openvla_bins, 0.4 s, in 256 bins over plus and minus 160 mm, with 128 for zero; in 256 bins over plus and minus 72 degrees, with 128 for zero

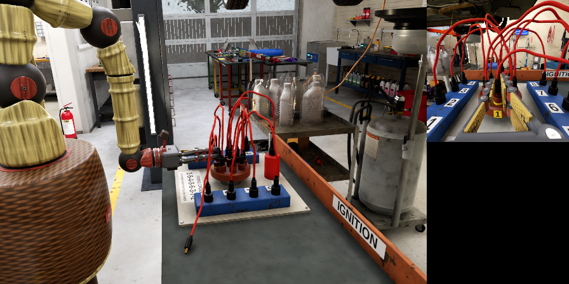R -2 36 1130, 97 -9 23, 24 31 -92, 13. Base. Camera 548, -4 -94 -34

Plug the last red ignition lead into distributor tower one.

126 140 129 126 127 131 1 128 128 128
